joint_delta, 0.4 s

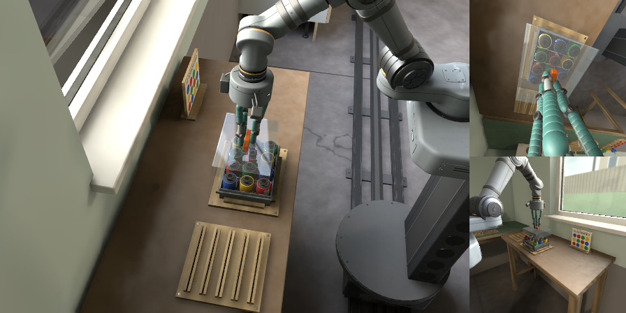R joints -5 -16 29 97 -11 60 32, 577 175 170, 3 8 -100, -50 -86 -8, 22. Torso joints 740. Base. Camera 473 953 1046, 11 -63 -77, -98 -18 1

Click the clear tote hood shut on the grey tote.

R502496503536517465506478 B500500500
